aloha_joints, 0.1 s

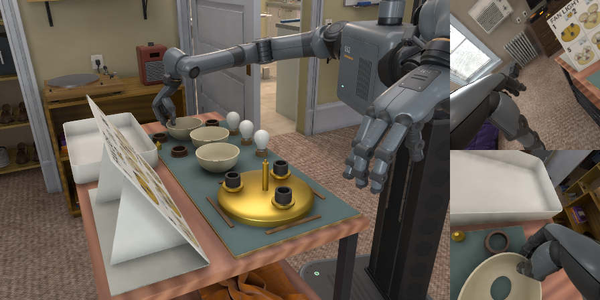R joints 59 57 -56 84 63 -81 67, 669 -285 54, -27 17 -95, 82 -47 -32, 6, tips 17 35 124, 24 58 125, 6 58 125, -13 40 66. L joints -23 65 63 122 73 -101 20, 352 571 277, 0 0 -100, -94 -35 1, 96, tips 17 13 122, 29 -106 123, 6 -107 125, -18 -107 121. Torso joints 585. Camera 630 1012 518, -11 -90 -41, -99 13 -3
[-0.393, 1.138, 1.100, 2.125, 1.276, -1.758, 0.354, 1.00, 0.017, 0.013, 0.122, 0.029, -0.106, 0.123, 0.006, -0.107, 0.125, -0.018, -0.107, 0.121, 1.026, 1.000, -0.975, 1.466, 1.095, -1.420, 1.171, 0.06, 0.017, 0.035, 0.124, 0.024, 0.058, 0.125, 0.006, 0.058, 0.125, -0.013, 0.040, 0.066, 0.585]

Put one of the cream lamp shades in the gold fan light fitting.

[-0.393, 1.138, 1.100, 2.125, 1.276, -1.758, 0.355, 1.00, 0.017, 0.013, 0.122, 0.029, -0.106, 0.123, 0.006, -0.107, 0.125, -0.018, -0.107, 0.121, 1.026, 0.999, -0.975, 1.466, 1.095, -1.420, 1.171, 0.00, 0.017, 0.040, 0.124, 0.023, 0.052, 0.125, 0.006, 0.053, 0.125, -0.013, 0.040, 0.067, 0.585]
